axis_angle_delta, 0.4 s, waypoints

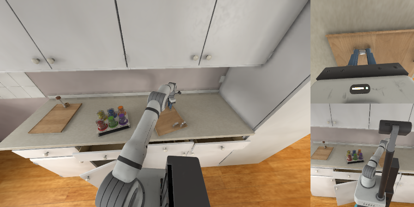R -174 -701 48, 0 1 -100, -43 90 1, 25. Base. Head -87 41. Camera -72 66 742, 4 -75 -66, -100 -5 0

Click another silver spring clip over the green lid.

position: 0.0 0.0 0.4; rotation: -0.88 0.46 -0.10 0.1; gripper: 1.3
base: 0.0 0.0 0.0
